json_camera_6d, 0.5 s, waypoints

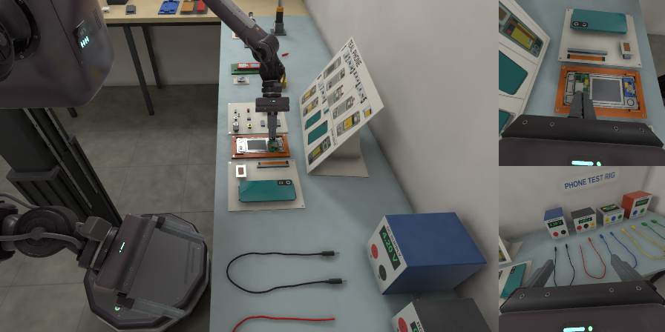R -102 172 468, 88 39 27, -15 77 -62, 110. L 79 -112 996, 2 99 16, -100 3 -3, 2. Base. Camera 681, 0 -69 -73
{"right": {"position": [-0.102, 0.172, 0.468], "rotation": [0.445, -0.511, -0.735, -0.150, 0.767, -0.624], "gripper": 0.110}, "left": {"position": [0.079, -0.112, 0.996], "rotation": [0.035, 0.158, -0.987, -0.999, 0.029, -0.031], "gripper": 0.002}, "base": [0.000, 0.000, 0.000]}

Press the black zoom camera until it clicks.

{"right": {"position": [-0.102, 0.172, 0.468], "rotation": [0.445, -0.512, -0.735, -0.150, 0.767, -0.624], "gripper": 0.110}, "left": {"position": [0.079, -0.108, 1.000], "rotation": [0.035, 0.158, -0.987, -0.999, 0.028, -0.031], "gripper": 0.000}, "base": [0.000, 0.000, 0.000]}
